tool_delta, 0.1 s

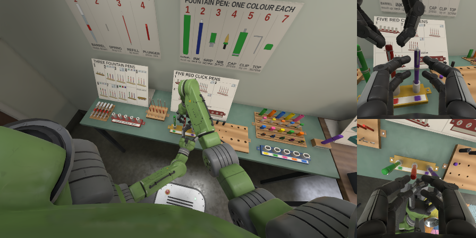R 46 678 409, 0 100 0, 100 0 0, 21, tips 19 -19 147, 18 18 146, -18 16 146, -18 -16 146. L 89 738 381, 36 1 93, 93 0 -36, 24, tips 19 20 146, 18 -20 146, -18 -20 146, -18 21 147. Base. Camera 840, 0 86 52, 100 0 0

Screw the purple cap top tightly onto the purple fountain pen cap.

R499540491500501507501t500500500i500500500m500502500r500497500 L500502517500500500501t500501500i500500500m500500500r500500500 B500500500
